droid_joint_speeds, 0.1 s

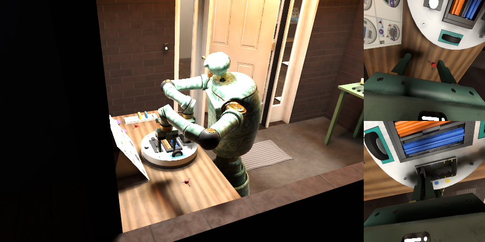R joints 97 1 -90 116 -130 111 65, 305 56 136, 0 0 -100, 25 -97 0, 7. L joints 108 58 -93 119 131 -111 22, 443 251 178, -1 0 -100, -97 -25 0, 68. Torso joints 259. Base. Camera 537 1465 1022, -12 -87 -49, -99 12 3

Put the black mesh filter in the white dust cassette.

[-0.06, 0.01, -0.07, 0.00, -0.06, -0.06, 0.02, 1.00, 0.00, 0.00, 0.00, 0.00, 0.00, 0.00, 0.00, 0.38, 0.000, 0.000, 0.000, 0.00]
